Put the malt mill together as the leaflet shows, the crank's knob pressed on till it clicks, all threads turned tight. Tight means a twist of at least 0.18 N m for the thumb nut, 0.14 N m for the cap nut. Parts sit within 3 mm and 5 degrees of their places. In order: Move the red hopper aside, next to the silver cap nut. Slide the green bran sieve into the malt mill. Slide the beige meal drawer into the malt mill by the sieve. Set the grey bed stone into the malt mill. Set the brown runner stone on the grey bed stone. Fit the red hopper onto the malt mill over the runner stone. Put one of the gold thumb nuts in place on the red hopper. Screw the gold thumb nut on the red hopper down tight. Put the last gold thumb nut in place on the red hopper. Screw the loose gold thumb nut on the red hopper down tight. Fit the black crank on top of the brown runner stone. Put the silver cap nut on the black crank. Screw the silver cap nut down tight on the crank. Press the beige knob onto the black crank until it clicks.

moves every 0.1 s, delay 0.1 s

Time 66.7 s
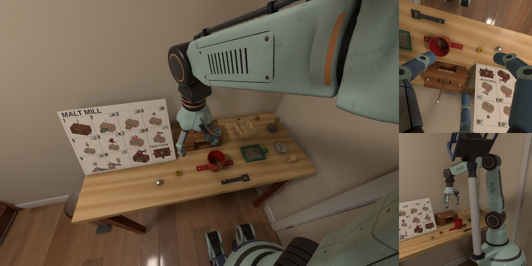C551 R503602322500600500401500513100t500441646i550529646m450529646e550508256

R533549518501511500500t500501500i499499500m501499500
R532550518501510500500i499500500m501500500
R529546516501509499500t500502500i503502500m497502500
R524541513501508499500
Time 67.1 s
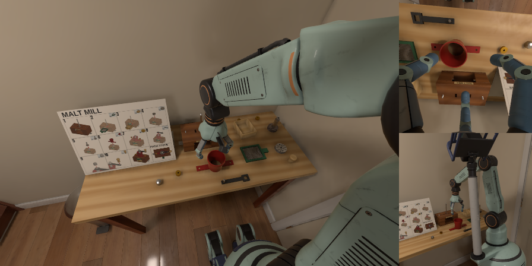C551 R517624330500600500404500529095t500442647i547527647m453527647e547510265

R514531508
R506523504500502500500
R502512502
hold
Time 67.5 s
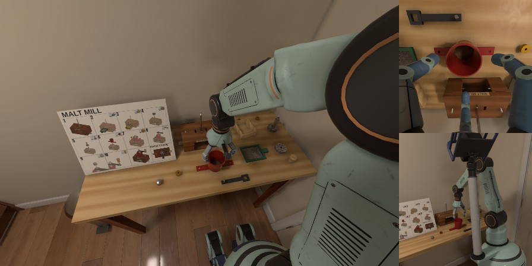C551 R521634332500600499406500533096t500443647i549528647m451528647e545513272

hold
hold
R501512499
R503524499500499500500
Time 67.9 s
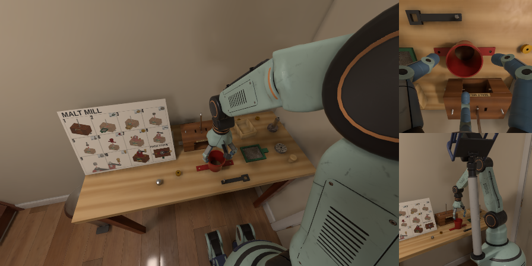C551 R521636332500600500406500533096t500443647i549528647m451528647e545514273

R502525500
R500519500t500505500i496497500m504497500
R500514499
R500509500i495498500m504498500
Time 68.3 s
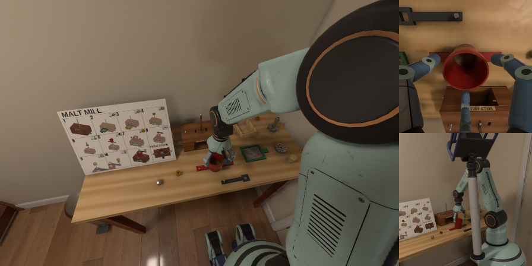C551 R522645332500600500405500532090t500447647i546526647m454526647e543516278

Rt500503500i497498500m503498500
R500501500i498499500
Rt500502500i496498500m504498500
Rt500510498i486492498m514492498
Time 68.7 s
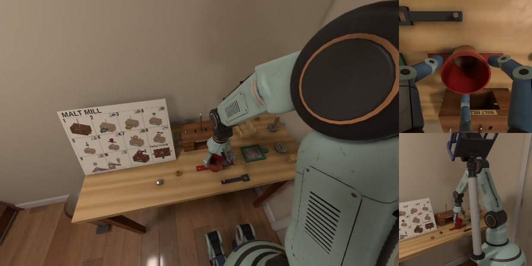C551 R522646332500600500405500532083t500450647i543525647m457524647e542517279

Rt500510500i491495500m509495500
Rt500504499i493496499m507497499
Rt500513498i482490496m518491496
Rt500521495i471484491m529484491
Rt500522495i471484491m529484491
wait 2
R500494500
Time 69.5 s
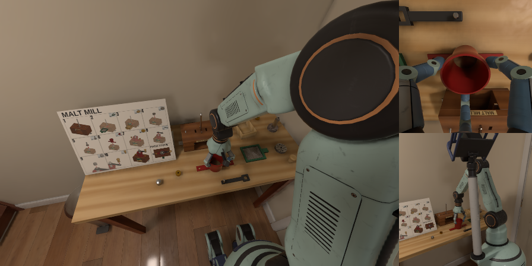C551 R522646332500600500405500532076t500454646i540522646m460522646e542517279

R499489499
R490486494501499500500
R479484487500498499500
R466484480500497499500
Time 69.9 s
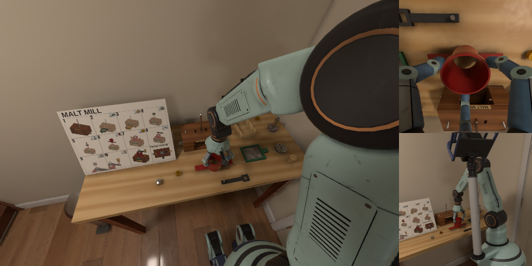C551 R517641329500600500405500531076t500454646i540522646m460522646e542514274

R454487474500497500500
R448491470500497501500
R447494469499496501500
R447497468499496501500
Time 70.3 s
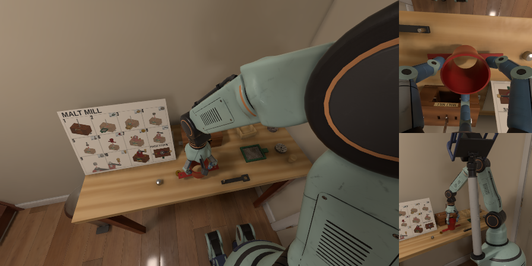C551 R496636317501600501403500526075t500454646i540522646m460522646e538513270

R447501469500496501500
R453507472500497501500
R462512477499498501500
R475516486499498501500
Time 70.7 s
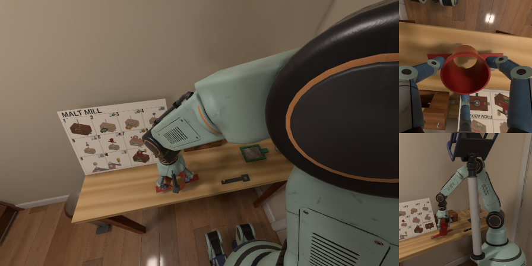C551 R476639304501600501402500521075t500454646i540522646m460522646e529516270

R486518493i471485491m529485491
R495515497
R499510499
R501505500
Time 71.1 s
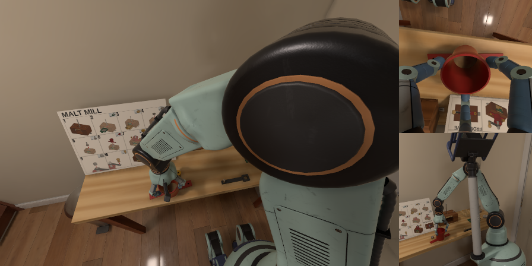C551 R472646302500600500402500520075t500454646i540523646m460522646e523519273

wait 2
R500500500t500516497i477489494m522489494
Rt500505499i492496499m508496499
Rt500499500i501500500m499500500
Rt500497500i503501500m498501500
Rt500495500i504502500m496502500
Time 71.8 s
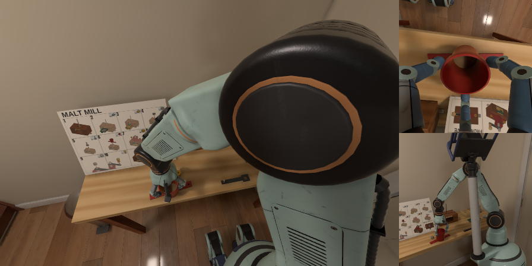C551 R472646302500600500402500520079t500452646i541523646m458523646e523519273

Rt500490500i508505500m492505500
Rt500493500
Ri504503500m496503500
hold
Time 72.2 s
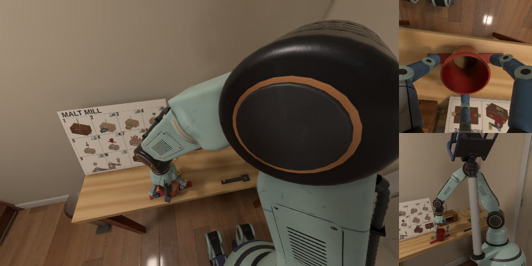C551 R472646302500600500402500520096t500444646i549528646m451528646e523519273

hold
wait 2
R500489500t500513500i489494500m511494500
R504477502
R523475510500498500500t500512500i490494500m510494500
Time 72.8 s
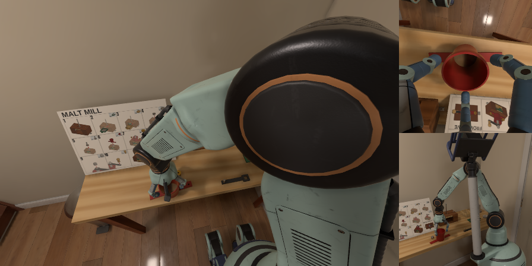C551 R473641303500600501402500520079t500453646i541524647m459524647e526517271

R543479518500496500500t500511500i490494500m510494500
R556487524500494500500t500511500i490494500m510494500
R560495525500494499500t500512500i490494500m510494500
R560500526500494499500t500504500i496498500m504498500
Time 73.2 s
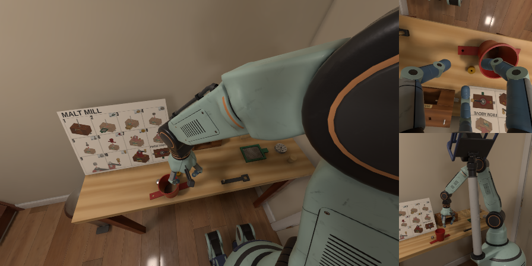C551 R495635312499600500401499512052t500467646i530517647m470517647e539512267

R561502526500494499500t500506499i492495498m508495498
R561503526500494499500t500504500i496498500m504498500
R562504527500494499500i496498500m504498500
R562506527501494498500t500507498i491495497m509495497
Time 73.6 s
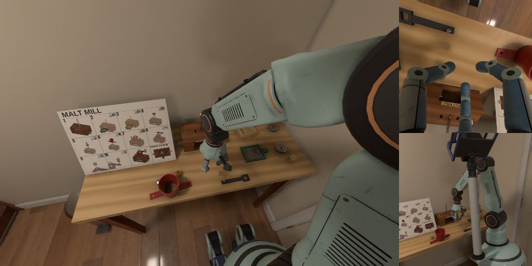C551 R522636324498600499400499503040t500473646i524514646m475514646e546511268

R561507527501494498500t500500501i500500501m501500500
R561507527501493499500t500498501i501501501m499501501
R561507526501493499500t500497501
R562508526500494499500
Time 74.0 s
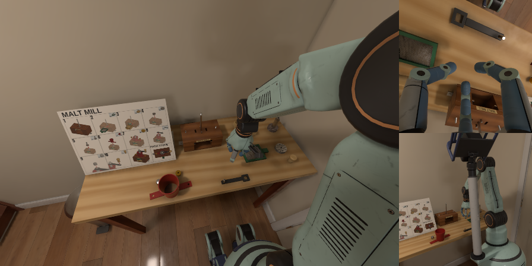C551 R548639335499600500400499493037t500473647i523513646m477513646e551514274

R562509527500494498500i501500500
R561510527501494498500
R561511526501494499500
R556511524501495499500
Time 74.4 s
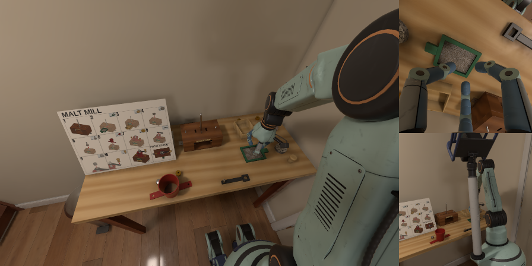C551 R575643346499600500401499484038t500473647i524513646m477514646e560520286

R549511521501495499500
R533512514
R519513508500498499500
R508508504
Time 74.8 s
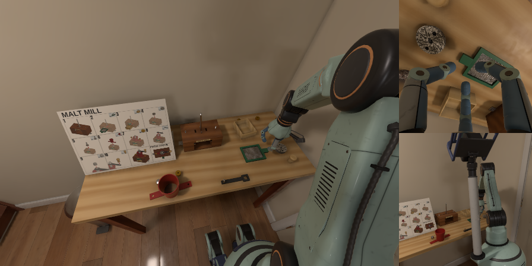C551 R589647353499600500402499480038t500473647i524513646m477514646e566525292

hold
hold
hold
R498513499
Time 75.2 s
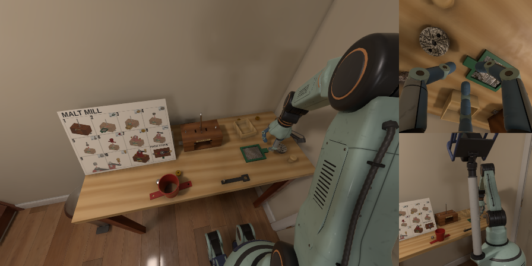C551 R591649353500600500402500479038t500473647i524513646m477514646e567526294

R497526499500501500500
R499527499
R500521500t500505500i496498500m504498500
R500514500t500504499i495497498m505497498
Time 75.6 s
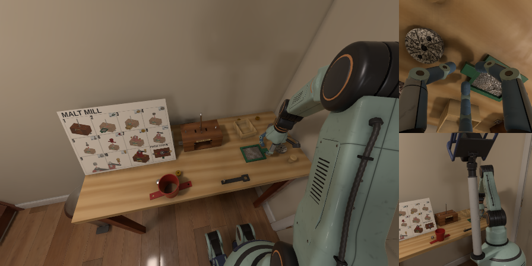C551 R590659353500600500402500480036t500474647i523513646m478513647e568531299

R500509500t500504500i496498500m503498500
R500504500t500505499i493496498m506496498
Rt500510496i487493494m513492494
Rt500510495i487493493m513492493
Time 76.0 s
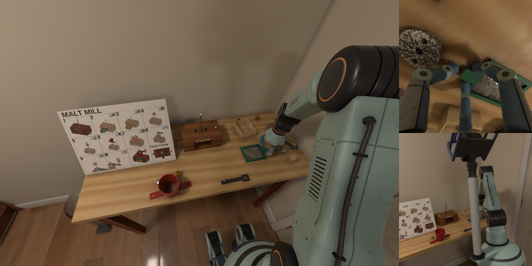C551 R590661353500600500402500480026t500479646i518510646m482510646e569532300

Rt500501502i502503502m498503502
Rt500497502i498502500m502502500
Rt500504499i489497496m511497496
Rt500511494i481491490m519491490
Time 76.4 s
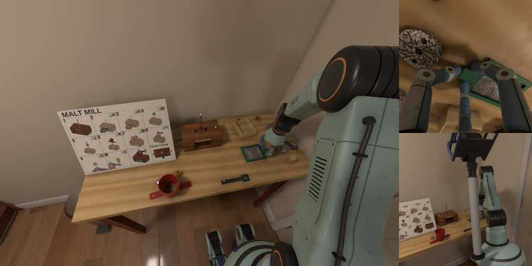C551 R590661353500600500402500480022t500483645i518509645m482509645e569532300

Rt500512494i480490489m520490489
Rt500510495
Ri481492490m519492490
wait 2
R499493494500501500500
R496486486500503500500
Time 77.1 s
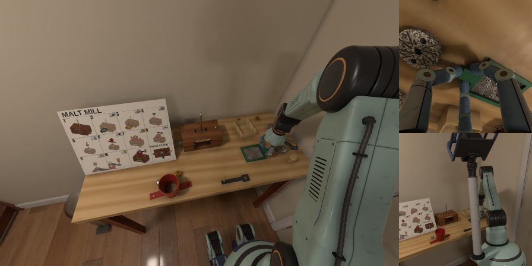C551 R590660352500600500402500480019t500485644i517507645m483507645e568531299

R483483473501510500500
R468483462501518500500
R457485459500525500500
R450487461500529501500
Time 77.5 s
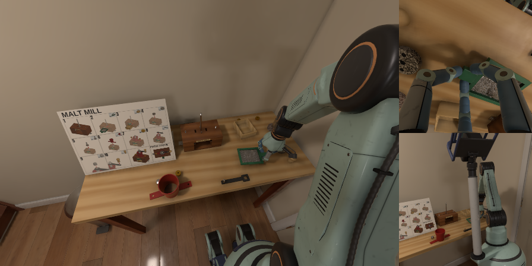C551 R580654340500600502400500500019t500485644i517507645m483507645e564523291

R446489465501531502500
R444491469501532502500
R442492472500533502500t500509495i480493489m520493489
R440493475500534503500
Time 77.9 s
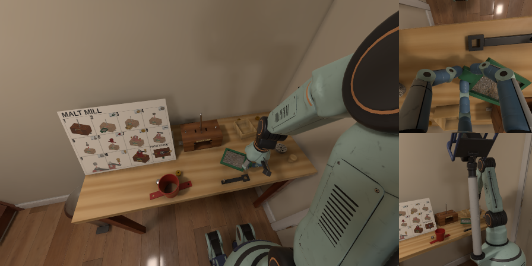C551 R553649324500600504414498552018t500485644i517507645m483507645e552513273

R439494479500535503500
R439495483500535503500
R441496492501533504500
R449498500501528504500
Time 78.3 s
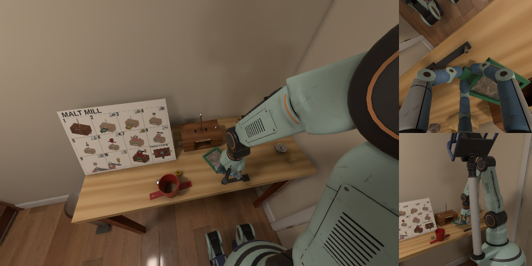C551 R528647317500600506451494587018t500486643i517508645m483508645e546511268

R465499509500519503500
R482501514500510502500
R492501510
R497500504
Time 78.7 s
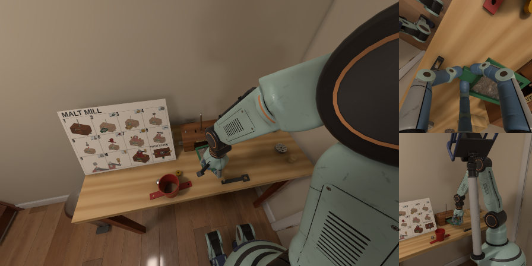C551 R517647320499600507469493595018t500486643i517508645m483508645e543513271

R500500501500500501500
R500500500
hold
R499500501
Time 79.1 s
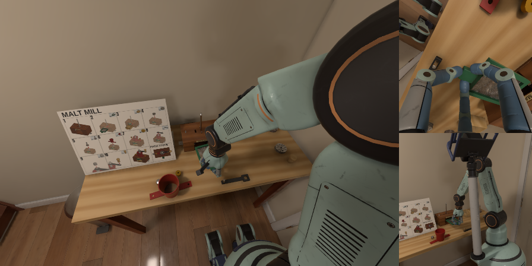C551 R517647321498600507469493595018t500486643i517508645m483508645e543513272

R498499507t500508496i479493489m521493489
R497499513
R500500512
R503500508
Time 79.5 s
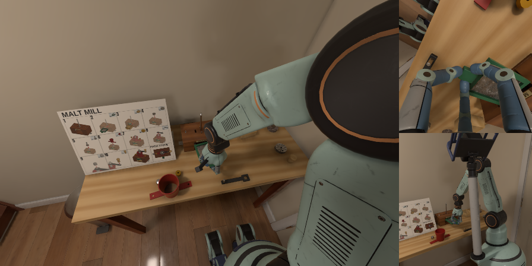C551 R517647325498600507469493595018t500486643i517508645m483508645e542514274

R502499506
R499500506501501500500
R498500505
R499500502500501500500
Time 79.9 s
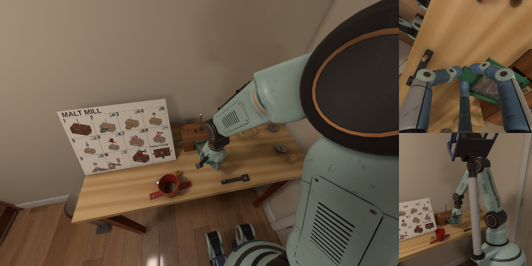C551 R517646327498600507470492595018t500486643i517508645m483508645e542515275

hold
hold
R496500504500503500500
R491501509500506500500
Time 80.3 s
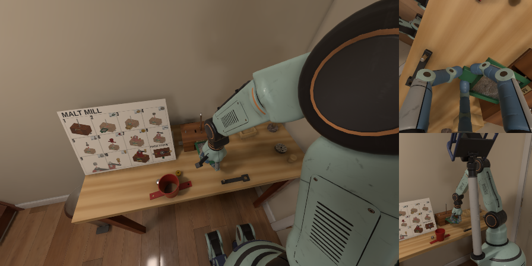C551 R516646328498600507472493596018t500486643i517508645m483508645e541515276

R489501512500507500500
R489500515501507500500t500507497i479494489m522494489
R491500520
R493500523
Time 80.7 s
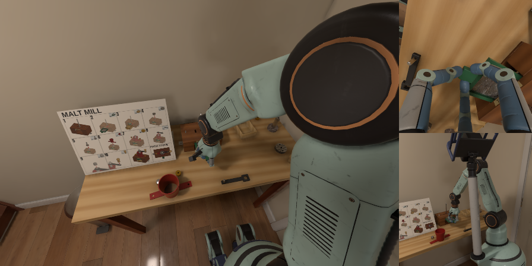C551 R512647335499600508480492598018t500486644i517508645m483508645e539518280

R495501524503500501500i478494489
R496501524506500501500
R496501520508500501500m522493488
R496501517509500502500i478494488
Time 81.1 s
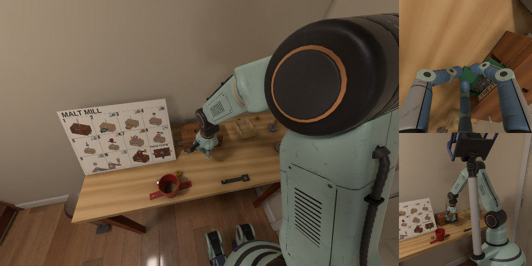C551 R510647345498599515480485597018t500486644i517508645m483508645e537520284

R498501513508500502500
R499500510507500501500t500506497i478493488
R499500507506500501500
R499500505504500501500
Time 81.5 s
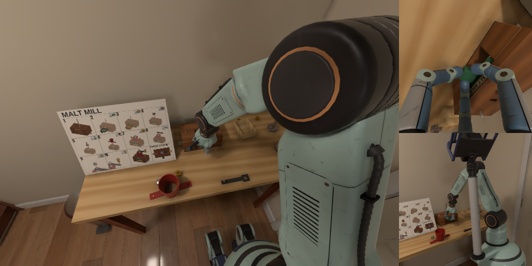C551 R509648350495597524481475595018t500486643i517508645m483508645e537521284

Ri478494488
R499499503
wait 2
Rt500503499i489497495m512497495
Rt500501500i500500501m501500500
Rt500498500i502501500m498501500
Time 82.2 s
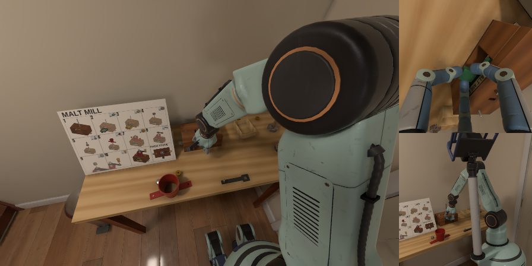C551 R508648350495597525481474595019t500485644i518507645m482507645e537521284

Rt500496500i503503500m497503500
Rt500491501i506506500m494506500
Rt500488502i508509501m493509501
Rt500491502i509510502m491510502
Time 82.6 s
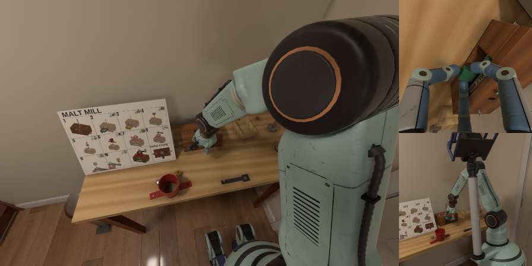C551 R508648350495597526481474595027t500478644i520507645m480507645e537521284

Ri509511502m491511502
Rt500498501i508512502m492511502
Ri507512502m493512502
R499500503i507512502m494512502
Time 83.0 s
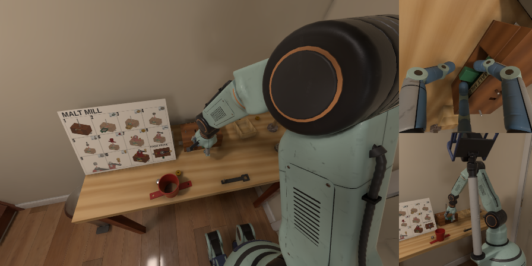C551 R509648350495596526481474595040t500471646i525510645m474511645e537520284

Ri506513502m494513502
R499499504i506513502m495513502
R499499503i505513502
R499499503m495512502
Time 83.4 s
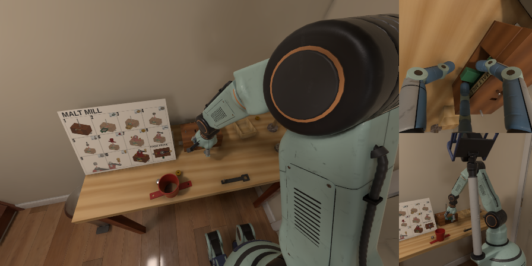C551 R509648349495596526481474595043t500471646i527514647m474514647e537520284

R499499503
R499499503
Ri503510501
hold
Ri503509500m496508500
Ri502508500m497507500
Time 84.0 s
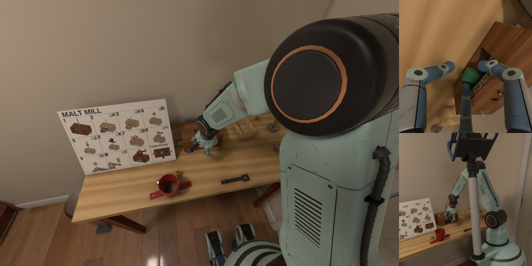C551 R509648349495596526481474595046t500471646i527517647m473517647e537520284

R500495500
R501490492i502507500m497506500
R509483487499503501500t500498500i503507500m496506500
R522475486497508502500i501498500m500497500
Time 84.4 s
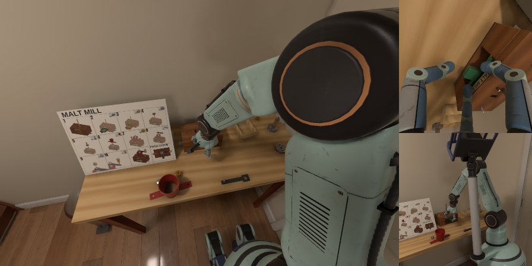C551 R511644345495596526483474595053t500470646i529523647m470523647e540517278

R533474500496513503500i499493500m502494500
R540481522495518503500m503494499
R542488539494521503500
R540493544494520503500i498498499
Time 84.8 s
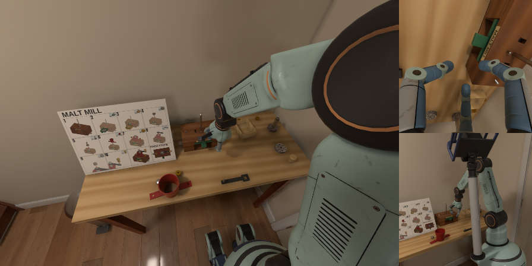C551 R527635353496598520509480598048t500469646i528517647m472517646e546515277

R539496546495520502500
R538499548495520502500
R537502549496519502500m500499500
R536504549496519501500
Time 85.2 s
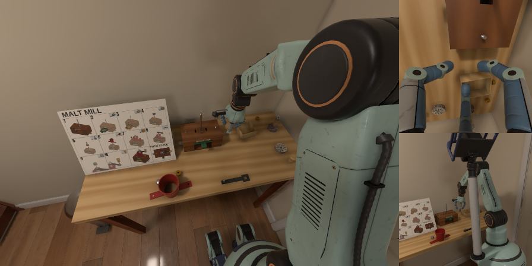C551 R544634373497599513538489592047t500469646i527516646m472516646e550524292

R535506549496519501500
R534509549496518500500
R531512546497517500500
R527516540498514500500
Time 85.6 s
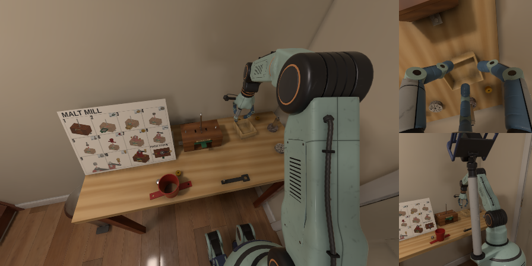C551 R559638394498600506562496579047t500469646i527516646m472516646e556541310

R519518528499510500500
R509519515500505500500
R502514506
R500506501501501499500
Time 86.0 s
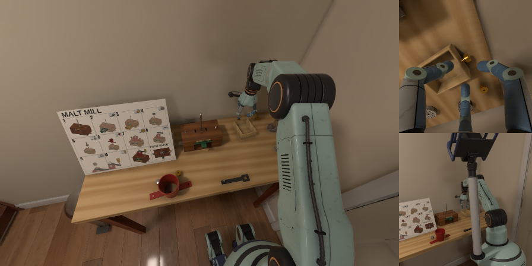C551 R564645402498600505569498572047t500469646i527516646m472516646e559553318

hold
R500500500
hold
R499507498500499500500
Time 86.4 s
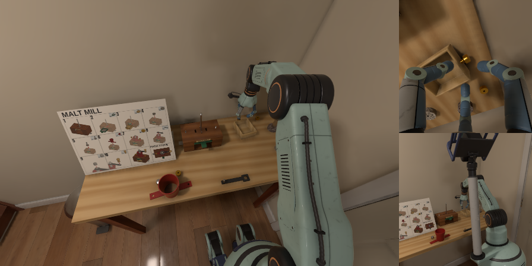C551 R564646402499600505570497572047t500469646i527516646m472516646e558552318

R498519495500498500500
R498525495500498500500
R499522497
R500517499t500502500i498498500m503499500
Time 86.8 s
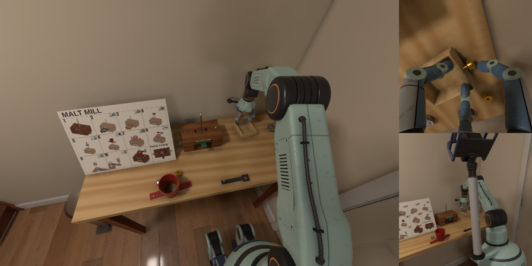C551 R564655400499600505568497573045t500469646i527516646m473514646e558554319

R500513500t500505499i493496498m506498498
R500514500t500509498i488493496m511495497
R500514500t500512496i485491494m515492495
R501511501t500506498i492495497m507497498
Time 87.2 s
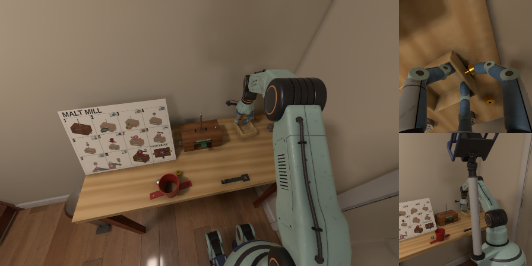C551 R564657401500600505568496573029t500478644i523513645m482508643e558556320

Ri490495497m505500499
R500507499t500503499i488494496m505501499
Rt500504499i487493496m506500499
Rt500505498i486493495m507499498
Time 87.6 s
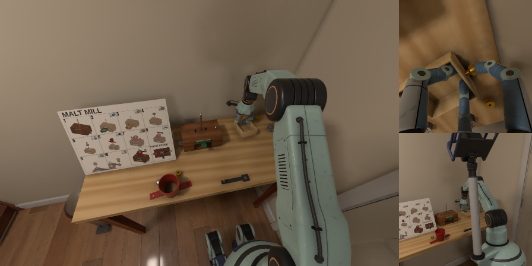C551 R564657401499600506568497574028t500479644i523513645m483507643e558556320

Ri485492495m508499497
Rt500506498i484491494
R500502497t500506497i483491493m509498496
R500493492499499500500t500507497i482490492m510498495
